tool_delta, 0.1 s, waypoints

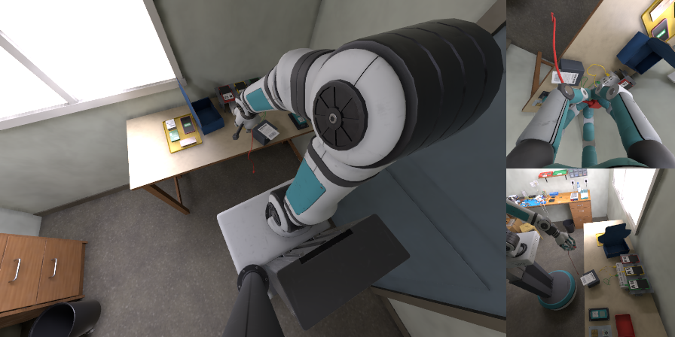R -29 575 537, -8 87 48, -14 -49 86, 16, tips 0 -11 144, 11 -3 144, 14 11 146, -15 13 146, -10 -3 144. Base. Camera 1736, 0 89 46, 100 0 0

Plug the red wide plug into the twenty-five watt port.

R500494510500500500486t500502499i495501497m491495495r510494495l504501498
